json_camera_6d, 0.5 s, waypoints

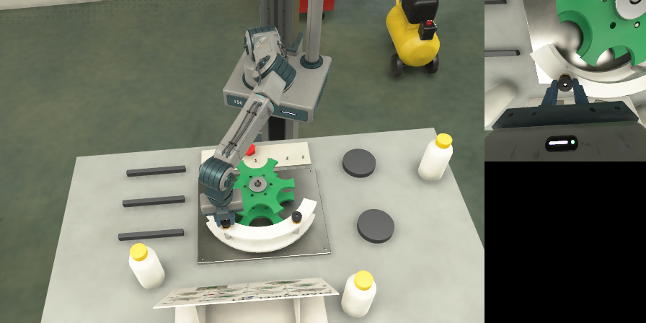R -48 169 1306, 7 61 79, 99 -13 1, 28. Base. Camera 1259, -7 -61 -79
{"arm": {"position": [-0.048, 0.169, 1.306], "rotation": [-0.113, -0.778, 0.618, 0.991, -0.132, 0.015], "gripper": 0.028}, "base": [0.000, 0.000, 0.000]}

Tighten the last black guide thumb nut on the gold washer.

{"arm": {"position": [-0.049, 0.169, 1.306], "rotation": [0.263, -0.771, 0.580, 0.962, 0.167, -0.214], "gripper": 0.038}, "base": [0.000, 0.000, 0.000]}
